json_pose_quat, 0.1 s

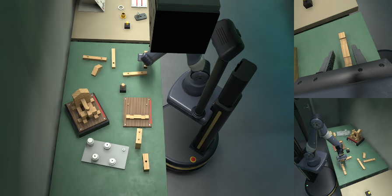R 430 30 64, 39 -54 -75, -81 -59 0, 49. Base. Camera -203 1100 1620, 24 -45 -86, -81 -58 8
{"arm": {"position": [0.430, 0.030, 0.064], "rotation": [0.161, 0.832, -0.425, 0.318], "gripper": 0.049}, "base": [0.000, 0.000, 0.000]}

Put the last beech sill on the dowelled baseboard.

{"arm": {"position": [0.431, 0.026, 0.062], "rotation": [0.165, 0.830, -0.431, 0.315]}}
